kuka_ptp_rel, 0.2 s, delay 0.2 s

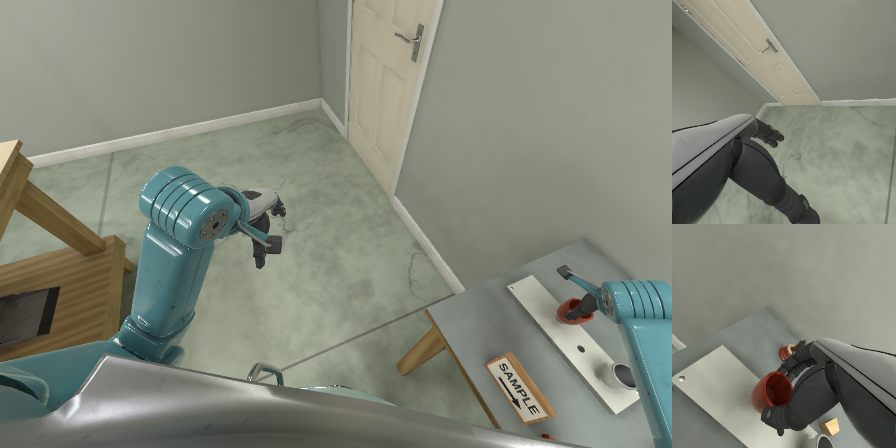R joints -2 32 7 101 1 -78 58, 395 -495 92, 0 0 -100, 55 -84 0, 45, tips 15 16 125, 24 77 126, 7 76 125. L joints 15 15 -19 143 5 -115 26, 368 180 268, 0 0 -100, -100 0 0, 96, tips 15 12 123, 21 -106 124, 4 -106 125. Torso joints 427. Base. Camera 107 12 675, 60 10 -80, 16 -99 0

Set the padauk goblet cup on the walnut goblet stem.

R: PTP_REL {A1 4.77, A2 3.51, A3 1.47, A4 -5.68, A5 4.07, A6 0.77, A7 -4.11}
R: GRIP(30.5)
L: PTP_REL {A1 -0.05, A2 0.03, A3 0.09, A4 0.04, A5 0.07, A6 0.02, A7 -0.02}
